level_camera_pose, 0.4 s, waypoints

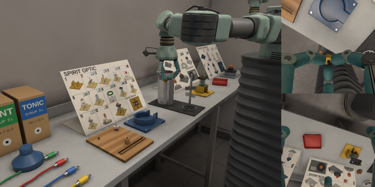R 735 86 1443, 0 100 0, -79 0 -61, 142, tips 0 -82 147, 71 41 147, -71 41 147. L 109 232 886, 0 100 0, -39 0 92, 12, tips 0 14 133, 12 -6 133, -12 -6 133. Base. Camera 458, 0 32 95, 100 1 0
R684522611500600500421500439142t500500500i500500500m500500500 L527558471500600500461500592012t500500500i500500500m500500500 B500500500

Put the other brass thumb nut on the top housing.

L545550499500600500420500560000t500496497i495504496m506503496
